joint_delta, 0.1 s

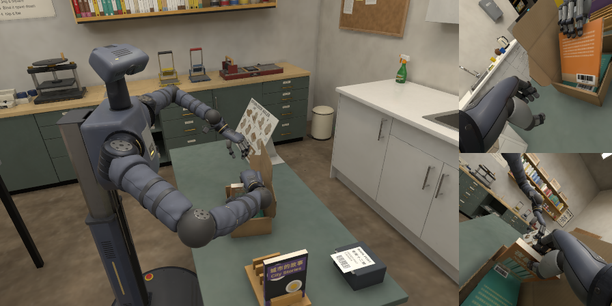R joints 68 47 -92 95 -18 42 76, 470 -37 980, 0 64 -77, -10 76 64, 10, tips 16 32 124, 23 58 126, 4 56 125, -12 55 122, -27 54 109. L joints 72 75 -90 127 53 -36 32, 472 217 978, 14 -10 -98, -81 56 -18, 36, tips 15 -22 124, 21 -72 125, 4 -72 125, -13 -73 122, -27 -75 109. Torso joints 747. Base. Camera 348 -1027 1664, 6 88 -47, 99 -10 -6

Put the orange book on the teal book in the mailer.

R413486545440539551405490t499531486i497482493m501491496r500496498l500499500 L500501500500500501500499t500500500i500500500m500501500r500500500l500500500
